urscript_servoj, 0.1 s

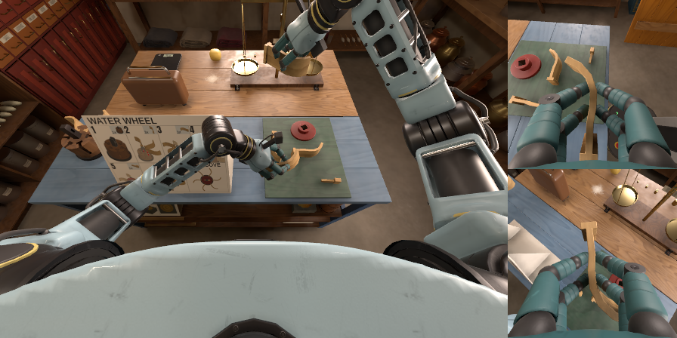R joints 73 28 -47 89 66 -88 99, 603 -86 359, 44 37 -82, 64 -77 -1, 2, tips 18 -10 130, 19 9 130, -19 9 130, -19 -9 130. L joints 30 23 -51 122 -124 74 -107, 361 -83 189, 6 -70 -71, -100 -9 0, 3, tips 19 10 130, 19 -10 131, -19 -9 131, -19 9 130. Torso joints 692. Base. Camera 118 -5 633, 46 0 -89, 0 -100 0
servoj([1.2730, 0.4860, -0.8286, 1.5613, 1.1469, -1.5429, 1.7244]) # right
rq_move(250) # right
set_thumb([0.018, -0.010, 0.130]) # right
set_index([0.019, 0.009, 0.130]) # right
set_middle([-0.019, 0.009, 0.130]) # right
set_ring([-0.019, -0.009, 0.130]) # right
servoj([0.5305, 0.4082, -0.8921, 2.1255, -2.1578, 1.2969, -1.8657]) # left
rq_move(248) # left
set_thumb([0.019, 0.010, 0.130]) # left
set_index([0.019, -0.010, 0.131]) # left
set_middle([-0.019, -0.009, 0.131]) # left
set_ring([-0.019, 0.009, 0.130]) # left
set_torso([0.692])
set_base([0.000, 0.000, 0.0000])

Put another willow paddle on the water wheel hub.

servoj([1.2766, 0.4796, -0.8326, 1.5589, 1.1431, -1.5444, 1.7285]) # right
rq_move(255) # right
set_thumb([0.018, 0.011, 0.118]) # right
set_index([0.019, -0.024, 0.108]) # right
set_middle([-0.019, -0.024, 0.108]) # right
set_ring([-0.019, 0.023, 0.108]) # right
servoj([0.5268, 0.4156, -0.8872, 2.1304, -2.1525, 1.2944, -1.8694]) # left
rq_move(255) # left
set_thumb([0.019, -0.013, 0.118]) # left
set_index([0.019, 0.024, 0.108]) # left
set_middle([-0.019, 0.024, 0.108]) # left
set_ring([-0.019, -0.021, 0.110]) # left
set_base([0.000, 0.026, 0.0000])
